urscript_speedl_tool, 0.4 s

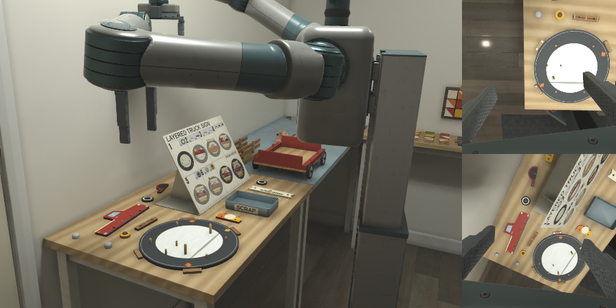R -236 106 1457, 0 100 1, 99 0 -13, 128. L -231 268 1056, 0 100 0, 30 0 95, 128. Base. Camera 636, 1 29 96, 100 -2 0

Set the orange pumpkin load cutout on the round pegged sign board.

speedl(in_tool([0.002, 0.000, 0.000, 0.00, 0.00, 0.00]), a=5) # right
rq_move(0) # right
speedl(in_tool([0.000, 0.001, 0.000, 0.00, 0.00, 0.00]), a=5) # left
rq_move(0) # left
set_base([0.056, 0.151, -0.151])
